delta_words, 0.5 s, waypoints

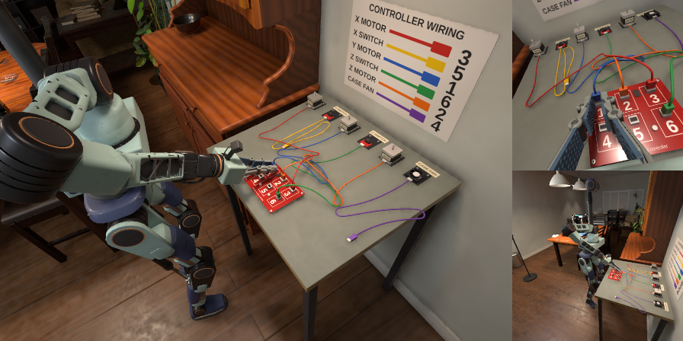R -43 643 607, 70 57 43, 50 3 -86, 14. Base. Camera 1507, -9 73 68, 99 12 0

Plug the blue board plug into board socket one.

R down 10 tipleft 1 close 14 B500500500
